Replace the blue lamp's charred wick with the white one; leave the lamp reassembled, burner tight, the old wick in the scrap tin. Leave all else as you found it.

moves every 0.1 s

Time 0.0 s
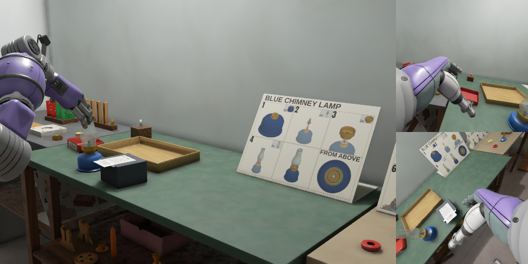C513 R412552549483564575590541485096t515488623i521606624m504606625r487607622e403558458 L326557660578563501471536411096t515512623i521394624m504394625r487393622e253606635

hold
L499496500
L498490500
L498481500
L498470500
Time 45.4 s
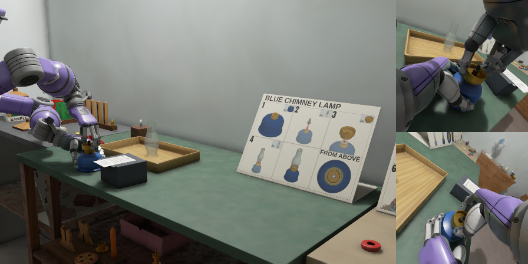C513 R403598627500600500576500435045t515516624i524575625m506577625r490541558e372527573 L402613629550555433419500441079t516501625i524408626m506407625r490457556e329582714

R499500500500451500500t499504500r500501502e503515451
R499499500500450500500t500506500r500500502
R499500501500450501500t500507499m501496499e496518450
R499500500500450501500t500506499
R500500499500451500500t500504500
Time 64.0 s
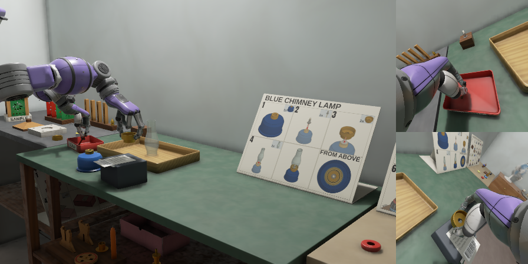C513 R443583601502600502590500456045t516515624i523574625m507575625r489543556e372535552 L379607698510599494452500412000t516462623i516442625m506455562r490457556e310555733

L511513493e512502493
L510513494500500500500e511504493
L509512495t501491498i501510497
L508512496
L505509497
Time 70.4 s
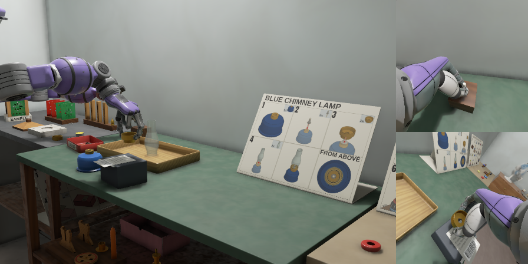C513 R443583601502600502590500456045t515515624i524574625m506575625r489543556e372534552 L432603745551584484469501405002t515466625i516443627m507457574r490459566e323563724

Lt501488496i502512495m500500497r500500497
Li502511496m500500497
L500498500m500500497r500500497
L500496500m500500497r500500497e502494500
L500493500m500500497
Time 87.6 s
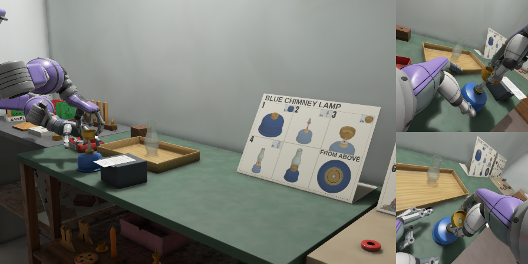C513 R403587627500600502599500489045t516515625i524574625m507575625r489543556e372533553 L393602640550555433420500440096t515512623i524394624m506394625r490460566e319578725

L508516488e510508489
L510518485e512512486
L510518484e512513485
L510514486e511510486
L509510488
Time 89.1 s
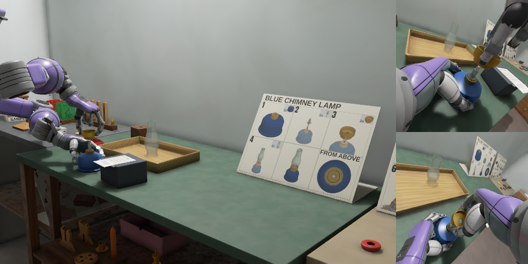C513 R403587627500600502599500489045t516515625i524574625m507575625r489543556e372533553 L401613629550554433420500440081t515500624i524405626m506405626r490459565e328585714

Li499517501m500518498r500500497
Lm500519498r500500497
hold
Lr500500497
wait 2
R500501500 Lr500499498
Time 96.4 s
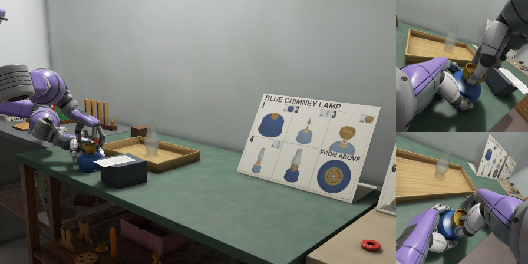C513 R403599628499600501599501490044t514517624i524576625m506576625r490541563e373535556 L402613629550554433420500440079t515498625i524404626m506404625r490457556e328585714

R502500500500554499500t503521496i499490498m500490498
R502500500499555500500t503516497i499493499m500493499r500500497
R501501499499554500500t503512498i499495499m500495499r500501497e501500545
R501501499499554500500t503510499i499497500m500496500e497496543
R501500499499555500500t504508500m500497500r500501498e495497539
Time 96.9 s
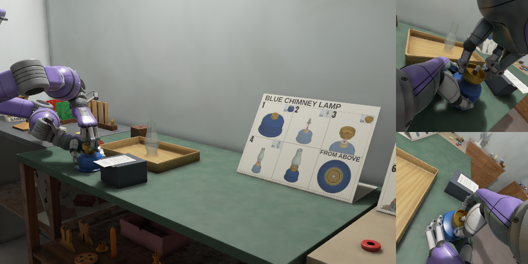C513 R404599627500600500546500411046t513515624i523575625m506576625r490541558e374534579 L401613629550554433420500440079t516498625i524404626m506404625r490457556e328585714

R501500499500554500500i500497500r500501499
R501500499500554499500
R500501499500554500500t503508499e501514520
R500501499500554500500 Lt501463496
R500500499500554500500e501509509
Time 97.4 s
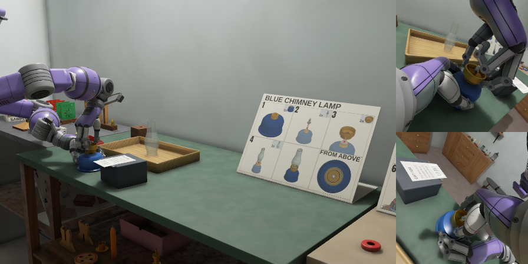C513 R404599627500600501452501412046t514516625i524576626m506577625r490542557e374539591 L401613629550554433420500440079t516498625i524404626m506404625r490457556e328585714

R500501499500555500500m500496499r500500501
R500500500500555500500t503509499
R499500499500554500500i499495499m500495499
R500501499500553500500t503509499r500500499
R500500500500554500500
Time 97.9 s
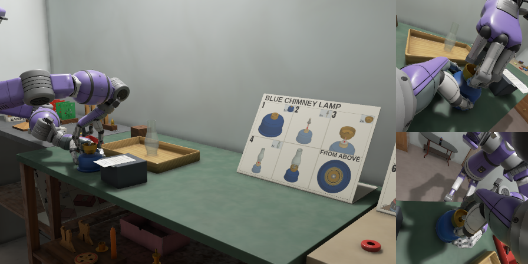C513 R403599627501600500400501492046t514516624i524576625m506577625r490542558e376543583 L401613629550554433420500440079t515498625i524404626m506404625r490457556e328585714

R500500500501551500500t502507499i500496499m500496499
R500500500501539500500t500502500i500498500m500499500
R500500500501524501500t499499500i500501500m500501500r500500501
R500500500501511501500t499499500m500501500
R500500500500504500500t500498500i500502500m500502500
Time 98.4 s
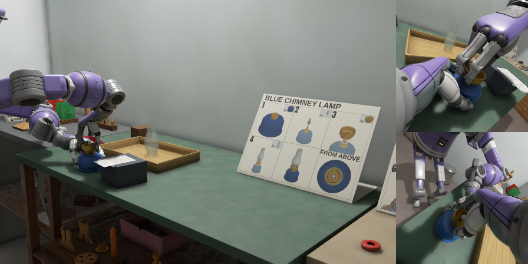C513 R403599627500600500413500550049t514515624i524578625m506578625r490542558e376540567 L401613628550554433420500440079t515498625i524405626m506404625r490457556e328585714

R500500500500501500500t500497500i500502500m500502500
Rt500496500i500504500m500504500
Rm500503500r500499503
R500500500500498500500t501499500r500499505
R500500500500488500500r500499505
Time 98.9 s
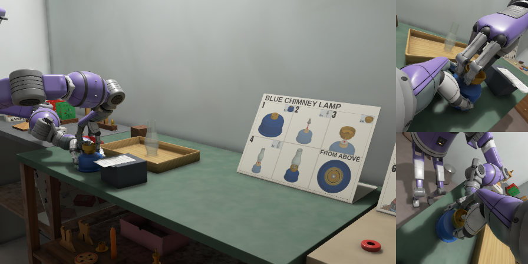C513 R403599627500600500413500549056t514511624i524582625m506582625r490541561e376540567 L401613629550554433420500440079t515498625i524405626m506404625r490457556e328585714

R500500500500476500500r500499504
R501500500499464500500r500499503
R501500500499454500500
R501500501500450500500
R501500501500448500500r500500501e493498536
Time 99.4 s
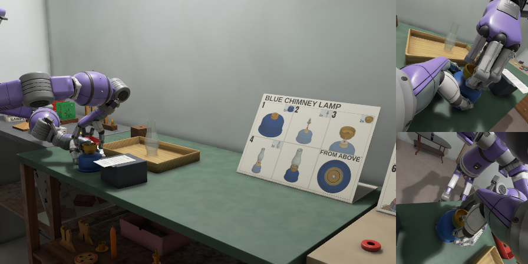C513 R403599627500600501402500482056t515511624i524582625m506582625r490540565e377544584 L401613629550554433420500440079t515498625i524405626m506404625r490457556e328585714

R501500500499450499500
R501499500499450499500e493487517
R501499501499448500500 Lt500463496i500518501m500519498
R501500501499448500500
R500500501500449500500
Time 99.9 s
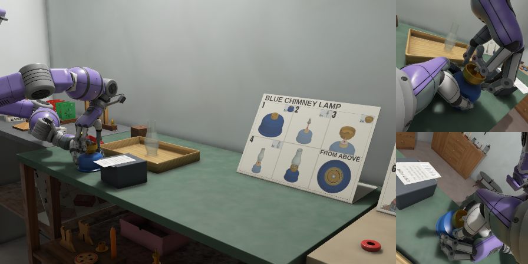C513 R404599627500600500457500410056t515511624i524582625m506582625r490540566e373538592 L401613629550554433420500440079t515498625i524405626m506404625r490457556e328585714

R500499501500450500500e496480487
R500500501500451500500
R500500501500449500500
R500500501500449500500e496482473
R499500501500449500500
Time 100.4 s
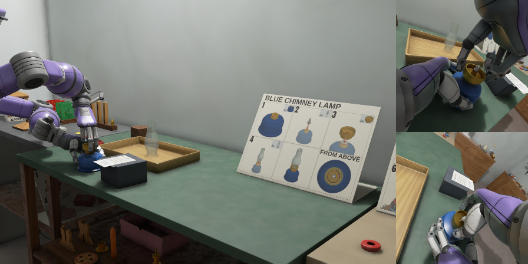C513 R404599627500600500548500413056t515511624i524582625m506582625r490540566e371528581 L401613629550554432420499440079t515498625i524405626m506404625r490457556e328585714

R499500501500450500500e502500460
R499500501500449500500e506514452
R499500500500450500500
R499500500500450500500e499518450
R499500500500450500500
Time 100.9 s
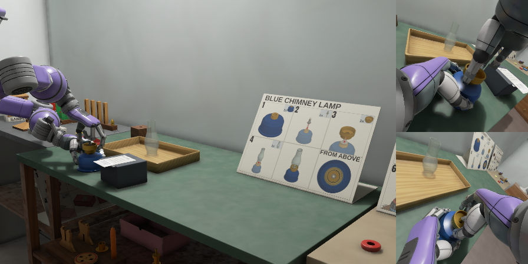C513 R403599628500600500599500489056t515511624i524582625m506582625r490540566e372532557 L401613629550554432420499440079t515498625i524405626m506404625r490457556e328585714

R500501499500452500500t500503500i500497500m500497500
R499500499500457500500t500505500i500495500m500495500 Lt502463496i499518501
R499500499500468500500t500505500i500495500
R500500500500486500500t499500500i500496500m500496500
R502500500501507501500t500507499m500498499r500500499
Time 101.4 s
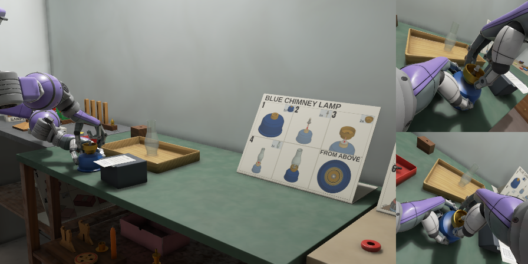C513 R403599628501600500586499551049t516514625i524577625m506577625r490540566e369539541 L401613629550554433420499440079t515498625i524405626m506404625r490457556e328585714

R502501500500529501500t501520497i499492499m500493498r500500497
R501501500500545501500t502532492i499487497m500488496
R501500501500554500500t503528494i499489498m500489497r500500497e511487549
R502500501500556499500t503525495i499489498m500488498r500500497
R502500500500556499500t503520497i499491499m500491499
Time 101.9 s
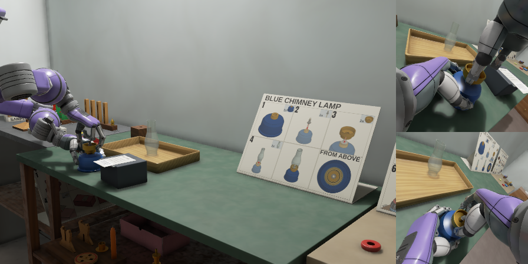C513 R403599628500600500597500477044t514516624i524574625m506576625r490540562e374535559 L402613629550554433420499440079t515498625i524404626m506404625r490457556e328585714

R502500499500556500500t503515498i499494499m500493499r500500497
R501500499499554500500t503512499i499496500m500495499r500501497e501498546
R501501499499554500500t504509499i499498500m500497499e497494545
R501500499499555500500t504508500i500499500m500498500r500501498e495496540
R501500499500555500500t504506500i500499500m500498500r500501499
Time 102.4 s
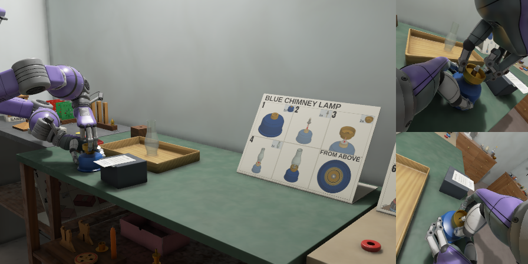C513 R404599627500600500532500405045t514515625i524575626m506576625r490541558e374534582 L401613629550554433420499440079t515498625i524404626m506404625r490457556e328585714

R501500499500556500500t503505500m500499500r500500501e500513527
R500501499500555500500t502503500i499500500r500500503
R499501499499554500500r500499504e500514514
R499501499500554500500t501502500e501510509
R499501500500555500500t500504499m500497499
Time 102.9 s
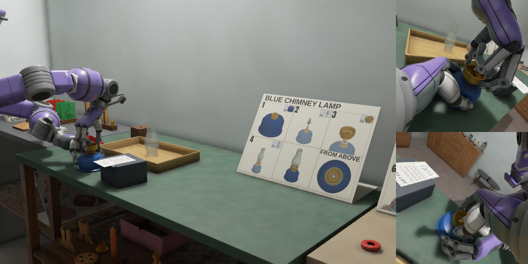C513 R404599626500600500436500423046t516515625i523576626m506577625r490541561e374540592 L401613629550554433420499440079t515498625i524404626m506404625r490457556e328585714

R499500500500553500500t500506499i500498499m500496499
R499500500500554500500t500507499i500496499m500494499r500501499
R499500500501554500500t499509499i500495499m500493499r500501497
R499500500501553500500t499510499i500494500m500492499
R499500501501551500500t499508499i500496500m500494499
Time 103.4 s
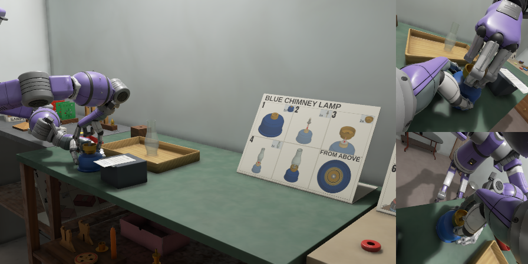C513 R403600626500600500401500512045t516517624i524575625m506577625r490542559e377543578 L402613629550554433420499440079t515498625i524404626m506404625r490457556e328585714

R500500501500538500500t500502500i500499500m500498500r500500501
R500500501500524500500t500499500i499501500m500501500r500500502
R500500501501511500500t500498500i499502500m500502500
Rt500498500i499502500m500502500
Rt500498500i500503500m500502500
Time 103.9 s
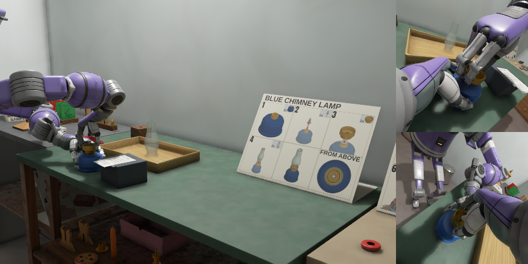C513 R403599627500600501414499550050t516514625i523578626m507580626r490542561e376541566 L401613629550554433420499440079t515498625i524404626m506404625r490457556e328585714

Rt500496500i500504500m500503500
Rt500497500
Rr500499502
R500500500499490499500t499499500i500501500r500499504e500497512
R500500500499478499500t499500500r500499504
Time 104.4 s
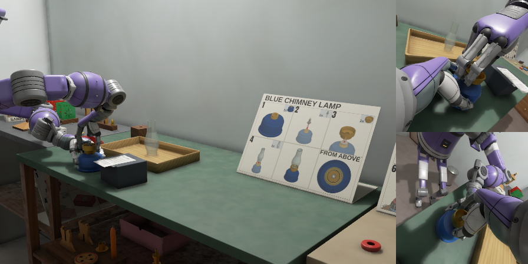C513 R403600627500600500411500545056t516511625i524581626m507582626r490541563e377541568 L401613628550555433420499440079t515498625i524404626m506404625r490457556e328585714

R501500500500465500500
R501501499500455500500r500500502
R501500500499449500500
R501500501499449500500
R501500501499448500500e492493530
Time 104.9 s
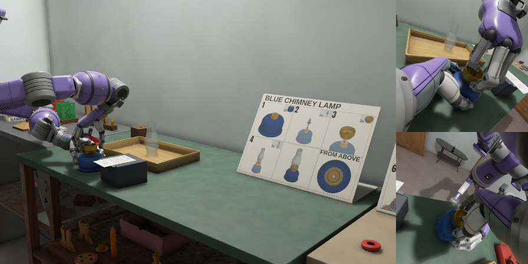C513 R404600627500600501410500457056t515511625i524582626m507582626r490541566e376544587 L402613629550554433420499440079t515498625i524404626m506404625r490457556e328585714

R501500500499448500500
R501499500499448499500
R501499501500449499500
R500499501500449500500e495480492
R500500501500448500500
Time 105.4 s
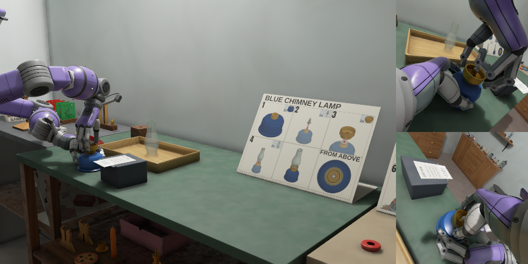C513 R404600627500600500484500401056t515511625i524582626m507582626r490541566e373536591 L401613629550554433420499440079t515498625i524404626m506404625r490457556e328585714

R500500501500448500500
R500499501500449500500
R500500501500449500500e496482474 Lt503463496i498518501
R499500501500449500500e498488468
R499500501499449500500e502500459
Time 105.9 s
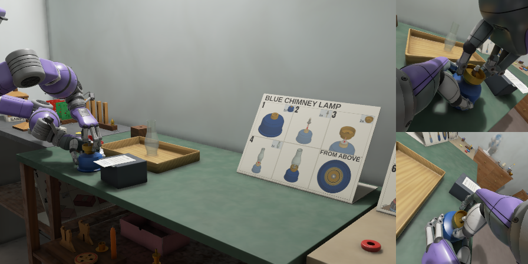C513 R404600628500600500573500431056t515511625i524582626m507582626r490541566e372527577 L401613629550554433420500440079t515498625i523404626m506404625r490457556e328585714

R499500501500449500500e505514452
R499500500500449500500
R499500500500449500500
R499500500500449500500e495519450
R499501500500449501500t500501500i500498500m500498500
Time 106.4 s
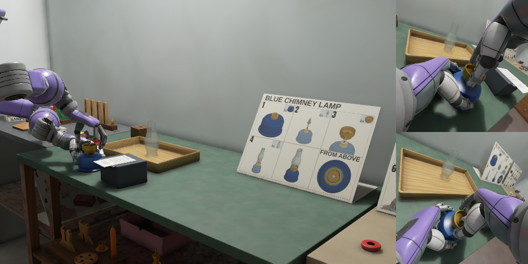C513 R403600628500600500598500520056t515511625i524582626m507582626r490541566e372534551 L401613629550554433420500440079t515498625i523405626m506404625r490457556e328585714

R500501499500454500500t500505500i500495500m500495500
R500500499501463500500m500495500
R501500500501482500500t500505500i500496500m500496500
R501500500500503501500t500505499m500498499
R501501500500526501500t500516498i499494499m500494498r500500497
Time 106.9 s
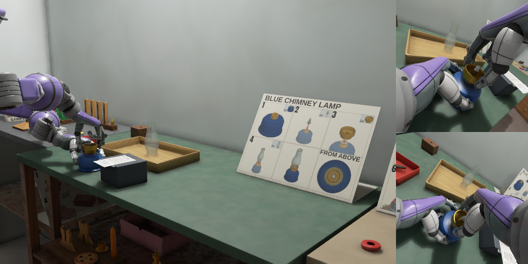C513 R403600628500600500586500551047t515515624i524576626m507577625r490541566e369540540 L401613629550554433420500440079t515498625i523404626m506404625r490457556e328585714

R501501500500544500500t501523495i499490498m499490497
R502500501500554500500t502520496i499492498m499491498r500500497e512487545
R502500500500555500500i499491499m499489498r500500497
R502500500500557500500t502516498i500493499m500492499r500500497
R502500499499557500500t502514498i500494499m500493499r500500497e506496552 Lt501463496i500518501
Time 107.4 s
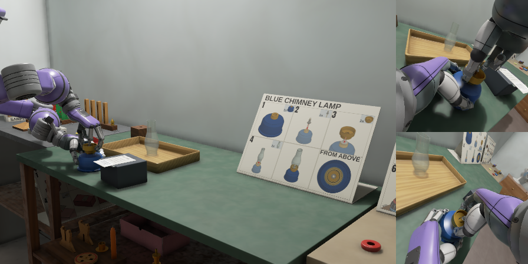C513 R404600628500600501591501458044t515516624i524574625m506576625r490541561e374535562 L401613629550554433420500440079t516498625i523404626m506404625r490457556e328585714

R501500499499555500500t502511499i500496499m500495499r500500497
R501500499499557500500t502509499i500498500m500496499e499497546
R501501499499557500500t502507499i500499500m500497499r500501498e495493546
R500500499499556499500t502506500
R500500499500556499500r500501500e499510528
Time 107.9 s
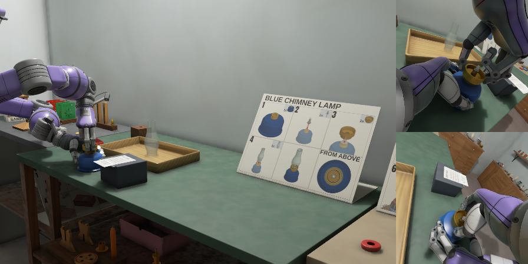C513 R404600627500600500511500401046t514515624i524575625m506577625r490542558e374534584 L401613629550554433420500440079t515498625i524404626m506404625r490457556e328585714

R500500499500556500500t502508500i499497500
R500500499500557500500m500495499e502517518
R499501499500556500500r500500499e501511513
R499501499500556500500t502506499m500496499
R500500500500557500500t502504499i500498499m500497500r500500501
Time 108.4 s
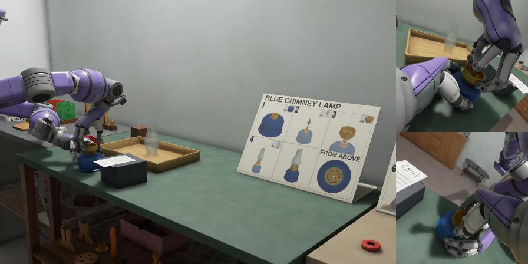C513 R403600627501600500420501440045t515516625i523575626m506577625r490542557e374541591 L401613629550554433420500440079t515498625i524404626m506404625r490457556e328585714

R500500500501555500500t502503499
R499501500501555500500t502504499m500495499r500500502
R499500500501557500500t501508500i499495500m500493499
R500500500501555501500t501510499i499495500r500500499
R500500500501543501500t500504500i500498500m500498500r500500499
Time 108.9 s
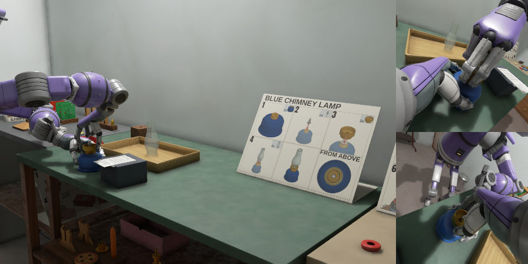C513 R403600626500600500406501533045t516517624i524576626m506577625r490542559e377543574 L401613629550554433420500440079t515498625i524404626m506404625r490457556e328585714

R500500501501528501500t500499500i500501500m500501500
R500500501500504500500t500498500m500502500
R501500500500483500500t500497500i500502500m500502500e501500519
R501500500500467500500t499497500i500502500m500502500
R501500500500455500500t500496500i500504500m500503500
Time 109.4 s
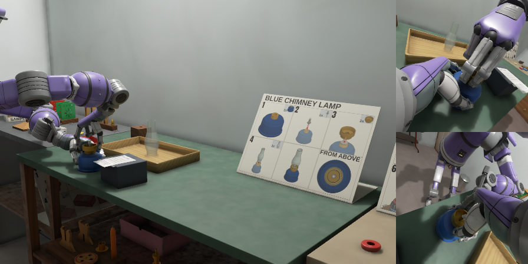C513 R403600626501600500401500514052t516513625i524579626m506580626r490542558e377542575 L401613629550554433420500440079t515498625i524405626m506404625r490457556e328585714

R501501500499449500500
R501500500499448500500r500500501
R500500500499448500500r500499504e493493529
R500499500499449500500t499500500i500501500r500499505
R501499501499448500500r500499505
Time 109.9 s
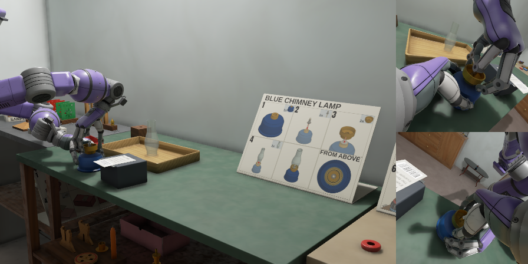C513 R404600627500600500426500433056t516511625i524582626m506582626r490541562e374542592 L401613629550554433420499440079t515498625i524405626m506404625r490457556e328586714

R501499501500449500500t499502500i500498500m500498500r500499504
R500500501500454500500t500508500i500492500m500492500
R500500500500463500500t500512500i500488500m500488500e497485491
R500500501500477500500t500503500i500499500m500499500
R500500500500492500500t500513498i499497499m500495498r500501499
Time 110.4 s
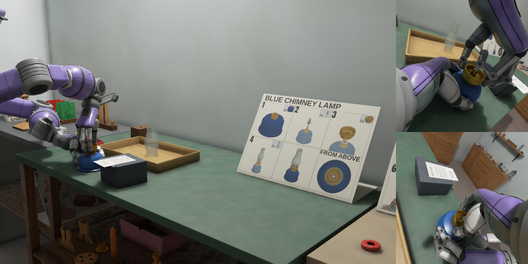C513 R404600627500600500491500400047t516515625i524576626m506578626r490540566e373535589 L401613629550554433420500440079t515498625i524405626m506404625r490457556e328585714

R500500500t501526494i498491498m500489496r500500497
Rt502534490i498485496m500484494
Rt502532491i499485497m500484495r500500497
Rt501534490i499482496m500481494r500500497
hold
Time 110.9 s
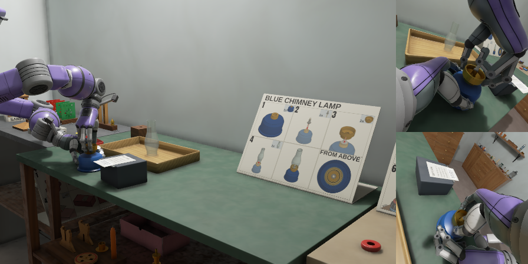C513 R404600627500600500491500400043t516518624i524575625m506577625r490540561e373535589 L401613628550554433420500440079t515498625i524405626m506404625r490457556e328585714

R500499500500506500500r500500497
R500499500500513500500
R500500500500517500500t503534489r500501497
R499500500500518500500
R499499500500518500500
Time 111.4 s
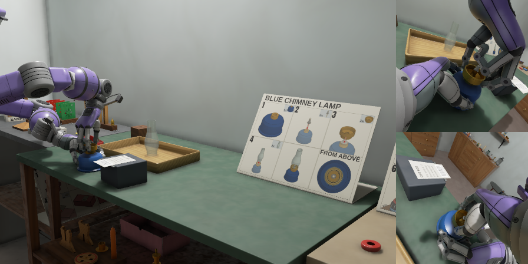C513 R404600627500600500468500405043t514518624i525574625m507577625r490541558e373537591 L401613629550554433420500440079t515498625i524405626m506404625r490457556e328585714

R499500500500517500500t505534489r500501499
R499500500500517500500
R499499500500518500500
R500500500500518500500i497484497r500501499
R500500500500518500500
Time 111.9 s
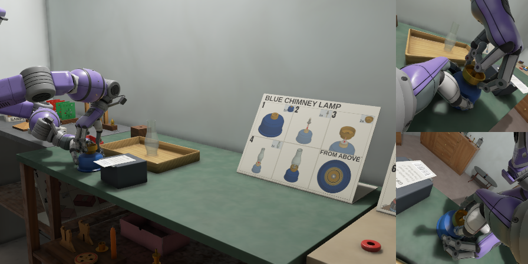C513 R404600627500600500437500423043t515518624i524574625m507577625r490543556e374541592 L401613629550554433420500440079t515498625i524405626m506404625r490457556e328585714

R499499500500518500500
R499500500500518500500
R500500500500518500500e500501499
R500500500500517500500
R499499500500517500500
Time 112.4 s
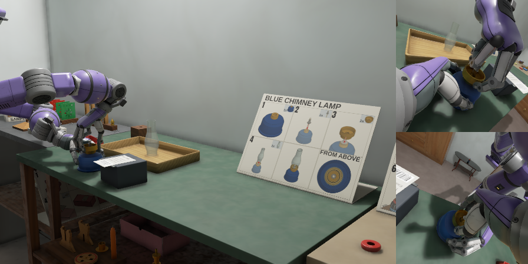C513 R404600627500600500417500445043t514518624i524575625m507577625r490543556e375542591 L401613629550554432420499440079t515498625i524405626m506404625r490457556e328585715

R499500500501518500500t506534490i498483496
R499500500501519500500
R500500501500518500500
R500500501500514500500
R500500501501510500500
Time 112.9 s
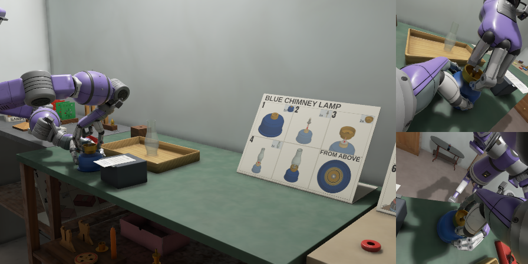C513 R403600626500600499404500472042t512518624i525573625m507577625r490543556e376543587 L401613629549554432419499441079t514498625i524404626m506404625r490457556e328585715

R500500501501508500500t509534490i497485496m498480494
R500500501500506500500 Lt504464496i498519501
R500500500500499500500t511534490 L500500500500500500500
hold
hold
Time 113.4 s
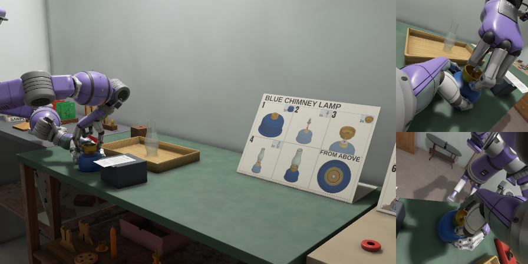C513 R403600626500600500403500476042t514518624i525573625m507577625r490543556e376544586 L401613629548554432419499442079t514498625i524405626m506404625r490457556e327585715

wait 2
Rt508527494i498489498m499485496
Rt502509499i499496500m500495499
Rt500499500i500501500m500501500
Rt500499500i500501500m500501500
Rt500499500i500502500m500502500
Rt500498500i500502500m500502500
